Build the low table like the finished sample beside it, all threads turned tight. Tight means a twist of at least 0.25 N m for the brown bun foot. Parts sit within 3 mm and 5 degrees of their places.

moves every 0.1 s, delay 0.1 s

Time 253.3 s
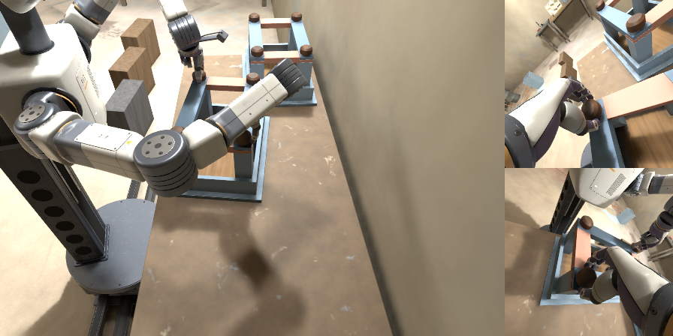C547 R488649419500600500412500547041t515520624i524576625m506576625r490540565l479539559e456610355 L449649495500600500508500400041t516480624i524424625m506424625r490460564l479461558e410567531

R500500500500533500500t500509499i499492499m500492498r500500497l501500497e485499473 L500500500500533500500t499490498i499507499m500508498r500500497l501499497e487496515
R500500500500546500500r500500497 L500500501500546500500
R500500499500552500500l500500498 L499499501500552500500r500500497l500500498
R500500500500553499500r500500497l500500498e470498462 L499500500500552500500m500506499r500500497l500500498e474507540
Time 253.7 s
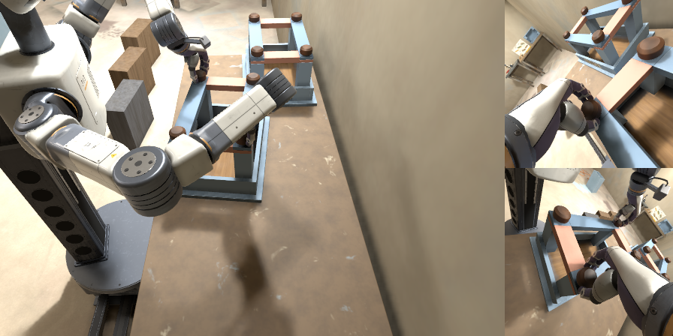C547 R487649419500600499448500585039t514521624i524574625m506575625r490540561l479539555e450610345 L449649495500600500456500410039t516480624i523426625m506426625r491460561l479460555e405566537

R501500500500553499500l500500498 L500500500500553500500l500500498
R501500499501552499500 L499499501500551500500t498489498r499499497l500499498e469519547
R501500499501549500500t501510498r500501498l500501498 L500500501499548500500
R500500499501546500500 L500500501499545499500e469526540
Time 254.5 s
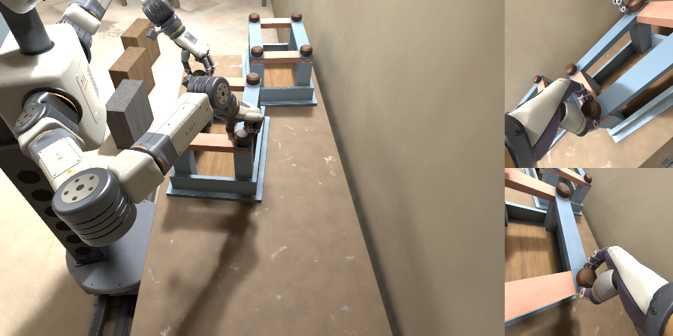C547 R487650419499600500576500565039t515520624i525574625m506575625r490541557l478541552e433606328 L449650495500600501405500530039t516480624i523426625m506425625r490459557l478459552e382583571

R501500500499540500500r499501499l500501499 L501500501499539500500
R501500500499541500500 L502500501499540501500e505535512
R500500499500541500500 L502500501499541501500
R500500500500542500500 L502500501499542501500
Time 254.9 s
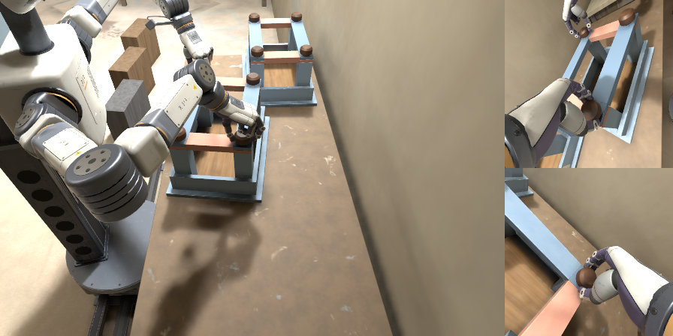C547 R487649419500600500600500510039t515520624i525574625m506574625r490542556l478542551e438599335 L449650496500600501438500578039t516480624i523426625m506426625r490458556l478458551e381595576

R501500500500546500500e523481540 L502500500500546501500
R501501500500551500500 L502500501500550501500
R501501500500552501500e520482546 L502500500499552501500e537512483
R500501500500553501500e512471549 L502500500499553501500
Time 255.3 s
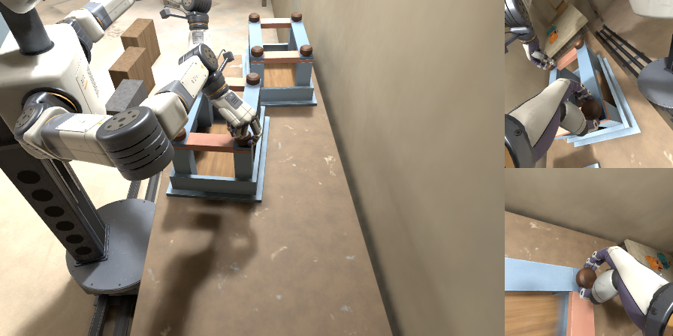C547 R487650419500600501583500444039t515520624i524573625m506574625r490542556l478542551e448592350 L449650496501600501502499600039t516480624i524426625m506425625r490458556l478458551e391604575

R500500500499553500500e504466549 L502500499500553501500
R500500499499552500500e503477543 L501500499500552501500
R501500499500552500500e503485537 L501500499500552501500
R501500499500547500500e504493528 L501500498501548501500
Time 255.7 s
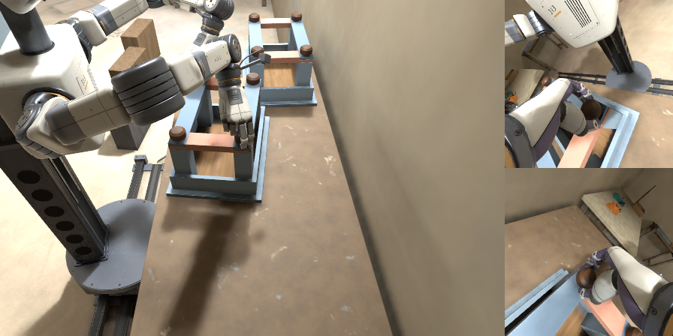C547 R488650419500600500519500402039t515520624i524573625m506574625r490542556l478542551e451581370 L449650496501600499572500569039t516480624i523426625m506425625r490458556l478458551e407607564

R500500500500528500500 L501500498501529501500
Lt497490498i500505499r500499500
L500499499500501501500
R500500500500500500500
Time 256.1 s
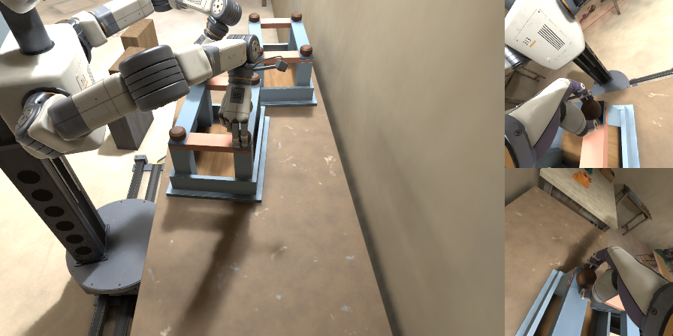C547 R488650419500600500484500401039t514520624i524573625m506574625r490542556l478542551e452579377 L449650496501600500592500540039t516480624i524426625m506425625r490457556l478458551e415607556

hold
R500500500500499500500t501508499i499496499m500496499r500501500 L501500498500499501500t498493499i500503500m500504499
R500500500500493500500t500502500i500499500m500499500r500501500 L501500499500494501500t499498500i500501500m500501500
R500500500501485500500t500499500i500501500m500501500r500499500 L500500499500484500500t500501500i500499500m500499500
